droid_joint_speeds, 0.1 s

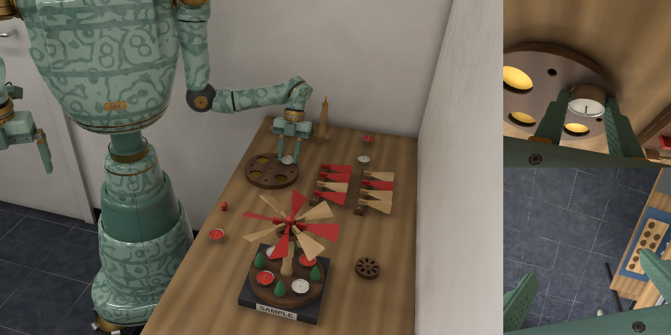R joints 100 38 -104 99 -114 96 -149, 469 -180 1100, 0 0 -100, 0 100 0, 110. L joints 8 -5 81 102 146 133 23, 185 486 835, 33 -20 -92, 50 87 -1, 37. Torso joints 450. Base. Camera 1282 119 1631, -79 18 -59, 22 97 0

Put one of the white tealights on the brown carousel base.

[0.00, 0.01, 0.00, 0.00, 0.00, 0.00, -0.01, 0.00, 0.00, -0.01, 0.00, 0.01, 0.00, 0.00, 0.00, 0.69, 0.000, 0.000, 0.000, 0.00]
